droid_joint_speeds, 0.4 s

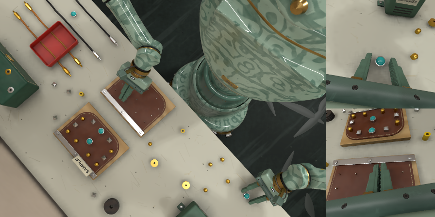R joints 34 57 -92 116 -3 -71 -59, 381 -252 52, 76 2 -64, 2 -100 0, 3. L joints 24 67 -83 104 -38 -34 -59, 365 320 15, 73 -24 -64, -31 -95 0, 38. Torso joints 442. Base. Camera 404 -40 1125, -8 -7 -99, -64 77 -1

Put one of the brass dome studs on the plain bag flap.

[0.03, -0.06, -0.09, -0.12, -0.07, 0.05, 0.09, 0.94, 0.01, 0.01, 0.00, 0.02, 0.02, 0.00, -0.01, 1.00, 0.001, 0.000, 0.000, 0.000]
